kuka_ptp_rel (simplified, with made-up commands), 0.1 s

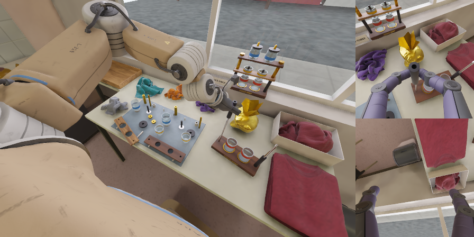R joints -25 133 37 103 -67 16 61, 460 -431 371, 40 -10 -91, 26 97 0, 126, tips 0 -74 146, 0 74 147. L joints 107 28 -108 114 -47 -36 -127, 524 99 268, 70 -31 -64, -40 -91 0, 10, tips 0 13 145, 0 -13 145. Torso joints 438. Base. Head 36 48. Camera 91 45 627, 54 39 -74, 59 -81 0

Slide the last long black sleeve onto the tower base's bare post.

L: PTP_REL {A1 -0.25, A2 -0.18, A3 -0.08, A4 -0.24, A5 0.23, A6 -0.16, A7 -0.19}
L: GRIP(0.0)
